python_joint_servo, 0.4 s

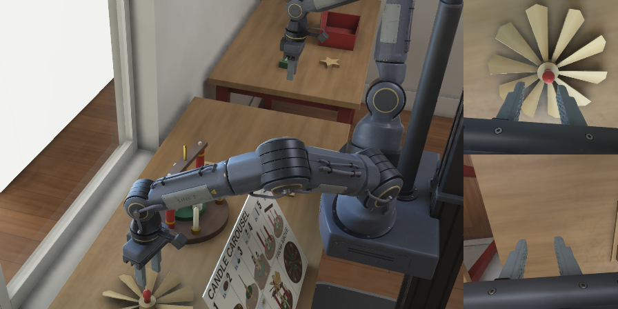R joints -1 5 -19 109 -20 62 -8, 362 -357 1012, 0 0 -100, 1 100 0, 36. L joints 45 46 29 72 -43 64 -21, 511 469 864, -1 -1 -100, 26 97 -2, 42. Torso joints 516. Base. Camera 98 1337 1873, 21 -79 -57, -96 -29 4
right.servo_j([-0.016, 0.084, -0.326, 1.902, -0.345, 1.074, -0.147])
right.gripper.move(0.036)
left.servo_j([0.784, 0.805, 0.506, 1.259, -0.753, 1.115, -0.370])
left.gripper.move(0.042)
torso.move(0.516)
base.move(0.000, 0.000, 0.000)

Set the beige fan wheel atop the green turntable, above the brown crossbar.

left.servo_j([0.794, 0.824, 0.500, 1.217, -0.752, 1.121, -0.403])
